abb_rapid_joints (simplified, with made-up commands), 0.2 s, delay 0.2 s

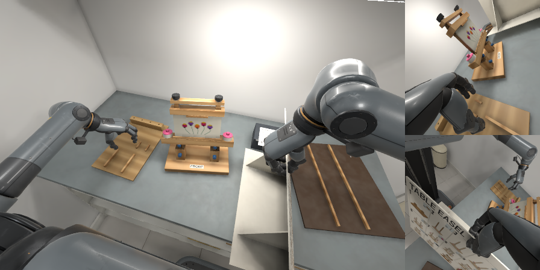R joints 61 67 -47 138 99 -90 -15, 391 -113 310, 5 -44 -90, -12 89 -44, 0, tips 17 40 123, 24 53 124, 6 52 124, -13 50 121. L joints -17 57 16 110 82 -67 -39, 448 450 139, 0 0 -100, -77 64 0, 57, tips 17 -10 124, 27 -83 125, 6 -83 125, -13 -40 66. Torso joints 692. Base. Head 17 49. Camera 125 23 684, 63 19 -75, 29 -96 0
T_ROB_R: MoveAbsJ [61.4,66.7,-46.5,137.7,98.6,-89.8,-14.5], v10, fine, tool0;
T_ROB_R: g_MoveTo 0.0;
T_ROB_R: Set_thumb [16.9,39.8,122.6];
T_ROB_R: Set_index [24.1,53.3,123.8];
T_ROB_R: Set_middle [5.6,51.8,124.1];
T_ROB_R: Set_ring [-12.8,49.8,120.5];
T_ROB_L: MoveAbsJ [-16.7,57.2,15.5,110.0,82.1,-67.5,-38.9], v10, fine, tool0;
T_ROB_L: g_MoveTo 56.5;
T_ROB_L: Set_thumb [17.0,-9.9,123.7];
T_ROB_L: Set_index [26.8,-82.9,124.8];
T_ROB_L: Set_middle [5.6,-83.0,124.8];
T_ROB_L: Set_ring [-13.1,-39.9,66.2];
Set_torso [692.3];
Set_base [0.0,0.0,0.0];
Set_head [17.0,49.0];

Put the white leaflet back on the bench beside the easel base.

T_ROB_R: MoveAbsJ [63.8,64.0,-47.6,136.2,97.1,-90.2,-6.8], v60, fine, tool0;
T_ROB_R: Set_thumb [24.3,81.3,96.3];
T_ROB_R: Set_index [22.1,29.0,110.1];
T_ROB_R: Set_middle [5.6,38.8,115.7];
T_ROB_R: Set_ring [-12.1,44.4,117.9];
T_ROB_L: g_MoveTo 56.2;
T_ROB_L: Set_thumb [17.2,-10.0,123.8];
T_ROB_L: Set_index [26.8,-82.2,124.8];
T_ROB_L: Set_middle [5.6,-83.2,124.8];
T_ROB_L: Set_ring [-13.3,-40.0,65.5];
